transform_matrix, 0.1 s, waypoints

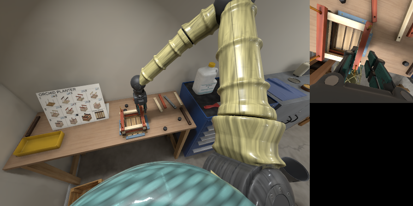R 625 -189 179, 0 0 -100, -23 -97 0, 31. Base. Head -27 46. Camera 122 -37 783, 62 -32 -72, -45 -89 0
matrix: 0.974 -0.226 0.002 0.625 -0.226 -0.974 0.000 -0.189 0.002 -0.001 -1.000 0.179; gripper: 0.031
base: 0.000 0.000 0.000
head: -0.472 0.803

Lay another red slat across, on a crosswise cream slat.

matrix: 0.972 -0.235 -0.001 0.633 -0.235 -0.972 -0.003 -0.203 0.000 0.003 -1.000 0.197
